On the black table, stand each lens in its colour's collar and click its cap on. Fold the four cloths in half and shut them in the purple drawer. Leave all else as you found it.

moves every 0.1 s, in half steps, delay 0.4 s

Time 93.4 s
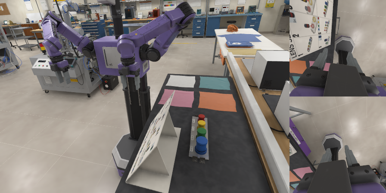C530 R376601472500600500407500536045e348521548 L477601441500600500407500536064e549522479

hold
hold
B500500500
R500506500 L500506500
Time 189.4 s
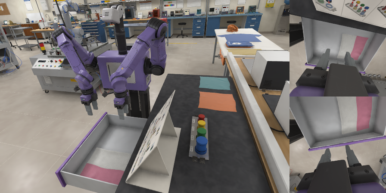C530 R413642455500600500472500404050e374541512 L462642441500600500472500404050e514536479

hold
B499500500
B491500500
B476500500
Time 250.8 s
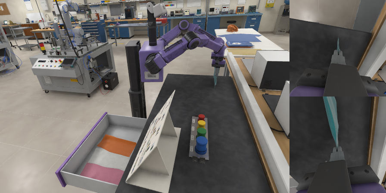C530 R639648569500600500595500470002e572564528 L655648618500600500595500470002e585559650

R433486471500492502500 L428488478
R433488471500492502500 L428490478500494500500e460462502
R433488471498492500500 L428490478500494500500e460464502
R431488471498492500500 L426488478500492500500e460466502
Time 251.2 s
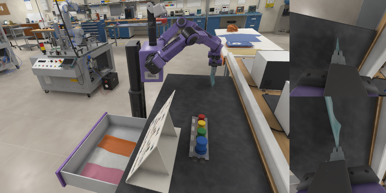C530 R631645566501600500596499473002e568556522 L645645615500600500596500473002e579553651

R431486469498492500500 L429488480500492500500
R433486469498492502500 L429488480502492500500
R433486469500492502500 L429488480502492500500
R433488469498492502500 L429488480502492502500
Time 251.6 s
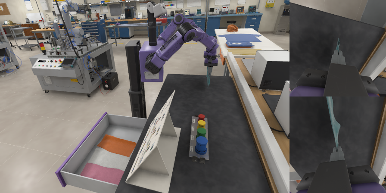C530 R621643562500600501597500477002e561549516 L634643611500600500597500476002e573546651

R433488467498492502500 L429490480
R433488467498492500500 L429490480502494502500e459474496
R433488467498492500500 L429490482502492500500
R435488469498492500500 L429488480502492500500
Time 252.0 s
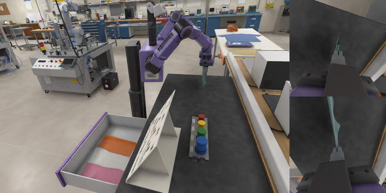C530 R611641558501600501598500481002e555544511 L623642608500600500598500480002e567541650

R452492474 L429488482502492500500
R471496482498496502500 L433490483
L450494489
L471496494500496502500
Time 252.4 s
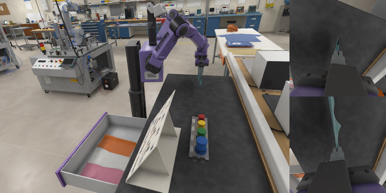C530 R601639554501600501599499485002e547539505 L612640604500600500599500484002e560537649

R500500500 L488498498500498502500
L496500499
hold
hold
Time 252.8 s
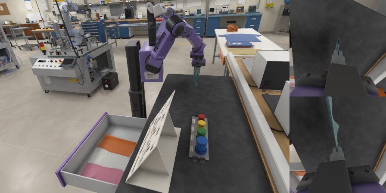C530 R594638550500600501599500488002e543537502 L602638601500600500599500487002e553533648

hold
hold
hold
hold
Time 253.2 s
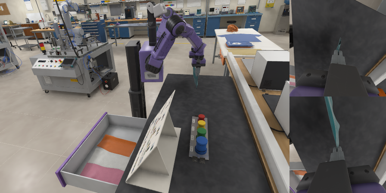C530 R594638550500600500599500488002e543537502 L601638601499600500599501488002e552533648

hold
hold
B492500500
B477500500
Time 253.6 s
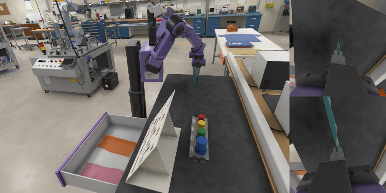C530 R594638550500600500599500488002e543537502 L601638601499600500599501488002e553533648

B460500499
B450500499
B448500499
L496498501500500498500 B453500500
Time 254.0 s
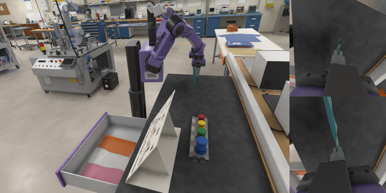C530 R594638551500600501599500488002e542537502 L600638601499600500599501488002e552533648

B466500500
B484500500
B497500497
B502500492
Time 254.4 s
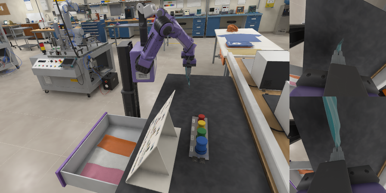C530 R575638553500600500599500487002e524537505 L581638603500600500599500487002e534533650

B501500485
B500500477
R494498499 B499500471
L498498498 B500500465
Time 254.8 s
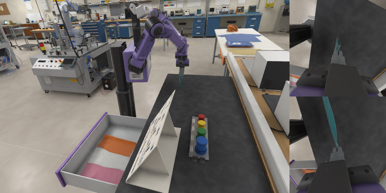C530 R566638554500600500599500487002e514537506 L572638604500600500599500487002e524533651

B500500459
B500500453
R500500498 B500500447
L498498498 B500500442
